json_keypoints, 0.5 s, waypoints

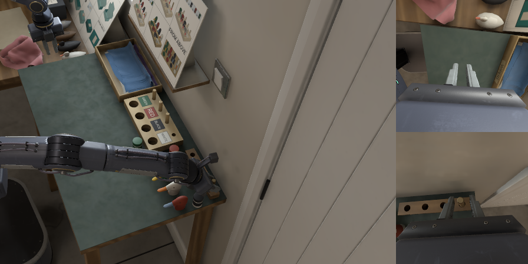R 713 -551 56, 64 -6 -76, -10 -99 0, 34. L 458 180 131, 9 -1 -100, 99 -9 9, 18. Base. Camera 93 -1202 1362, 40 50 -76, 85 -52 11
{"right": {"points": [636.3, -544.0, 147.7, 716.0, -524.5, 56.1, 710.6, -578.4, 55.9]}, "left": {"points": [447.6, 180.5, 250.4, 476.9, 177.8, 132.5, 439.3, 181.3, 129.2]}, "base": [0.0, 0.0, 0.000]}

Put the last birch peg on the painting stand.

{"right": {"points": [636.4, -543.4, 149.0, 714.7, -541.0, 57.6, 712.7, -561.1, 57.6]}, "left": {"points": [447.5, 180.6, 250.4, 476.8, 177.9, 132.6, 439.2, 181.4, 129.2]}, "base": [0.0, 0.1, 0.000]}
